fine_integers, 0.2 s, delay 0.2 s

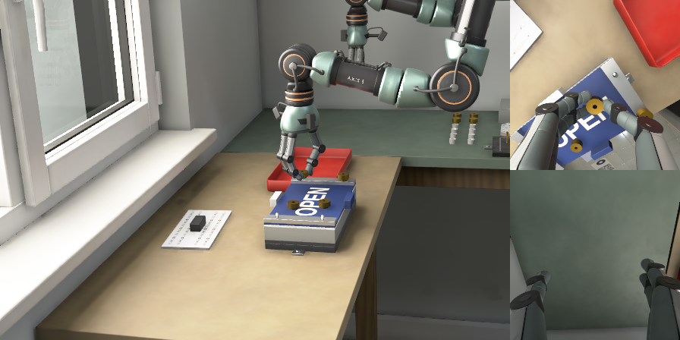R 435 -386 159, 0 0 -100, 0 100 0, 126, tips 0 -75 146, 12 74 147, -12 74 147. L 455 288 99, 1 0 -100, -65 -76 0, 15, tips 0 19 145, 12 -13 147, -12 -15 146. Base. Camera 71 1970 664, 27 -91 -31, -96 -26 -5
43543,-38640,15869,11,-31390,-15,12610,0,-7490,14558,1152,7364,14674,-1151,7364,14674,45486,28788,9917,29471,-10881,90,1524,0,1865,14499,1152,-1261,14673,-1151,-1476,14632,0,0,0

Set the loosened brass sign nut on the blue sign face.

43555,-38634,15869,11,-31389,-11,12610,0,-7487,14559,1151,7361,14675,-1151,7361,14675,45044,30899,8922,22923,-21441,84,52,0,643,14049,1152,-189,14278,-1151,-544,14317,-16,-11,-5
